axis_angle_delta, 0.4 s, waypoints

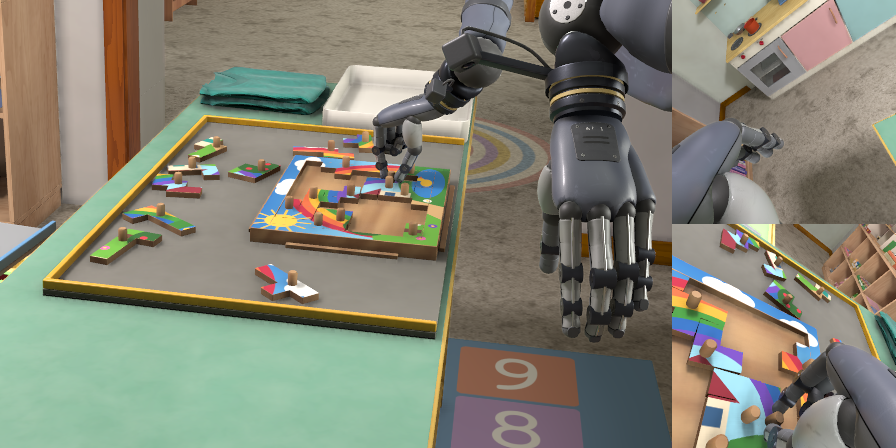R 291 -394 47, 6 -5 -100, 78 -63 7, 2, tips 15 33 124, 16 57 126, 7 44 71, -9 41 62, -21 39 56. L 359 430 231, 0 0 -100, -17 -99 0, 96, tips 15 12 123, 21 -106 124, 4 -106 125, -13 -107 122, -28 -104 102. Base. Camera 707 1185 595, -19 -91 -37, -98 19 5

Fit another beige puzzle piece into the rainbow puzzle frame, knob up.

right position: 0.0 0.0 0.9; gripper: 1.1; thumb: 0.0 -0.7 0.0; index: 0.0 0.9 0.0; middle: 0.0 0.0 0.0; ring: 0.0 0.0 0.0; little: 0.0 0.0 0.0
